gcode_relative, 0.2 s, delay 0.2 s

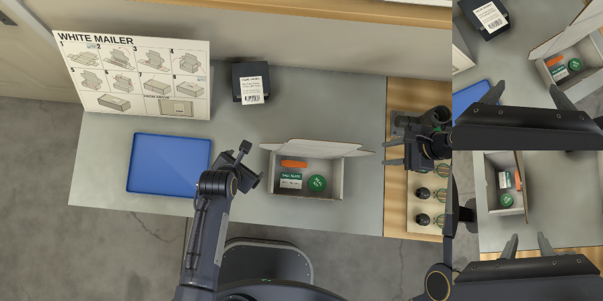R 596 -220 178, -3 35 -94, 100 0 -3, 40. L 532 170 158, 34 -29 -90, -53 -85 8, 95. Base. Camera 427 214 1078, 15 1 -99, 9 -100 0

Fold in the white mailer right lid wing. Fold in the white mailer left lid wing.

T2 G91 G1 X14.7 Y2.0 Z10.1 A-2.2 B-2.3 C-11.3 S95.0
